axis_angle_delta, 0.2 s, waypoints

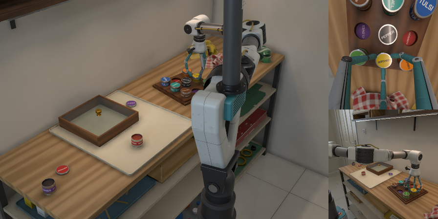R 420 -769 51, 1 -1 -100, 72 -69 1, 47, tips 0 -28 198, 26 16 199, -26 15 199. Base. Camera -306 1002 1047, 39 -75 -54, -89 -46 0

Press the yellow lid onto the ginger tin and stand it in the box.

position: 0.0 0.0 0.2; gripper: 4.7; thumb: 0.0 -0.1 0.0; index: 0.1 0.0 0.0; middle: -0.1 0.0 0.0
base: 0.0 0.0 0.0
